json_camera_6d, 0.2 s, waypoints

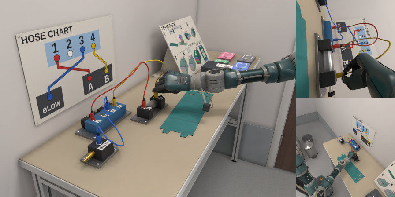R 39 -28 1030, -62 24 74, -78 -25 -57, 0, tips 13 41 123, 15 62 127, 6 45 63, -10 43 56, -22 42 51. Base. Camera 488, 0 -90 -43
{"arm": {"position": [0.039, -0.028, 1.030], "rotation": [-0.048, 0.936, -0.348, -0.780, -0.253, -0.573], "gripper": 0.000, "thumb": [0.013, 0.041, 0.123], "index": [0.015, 0.062, 0.127], "middle": [0.006, 0.045, 0.063], "ring": [-0.010, 0.043, 0.056], "little": [-0.022, 0.042, 0.051]}, "base": [0.000, 0.000, 0.000]}

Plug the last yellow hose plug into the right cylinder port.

{"arm": {"position": [0.038, -0.029, 1.030], "rotation": [-0.034, 0.936, -0.350, -0.788, -0.241, -0.566], "gripper": 0.000, "thumb": [0.018, 0.064, 0.112], "index": [0.022, 0.027, 0.110], "middle": [0.006, 0.045, 0.063], "ring": [-0.011, 0.043, 0.056], "little": [-0.022, 0.042, 0.050]}, "base": [0.000, 0.000, 0.000]}
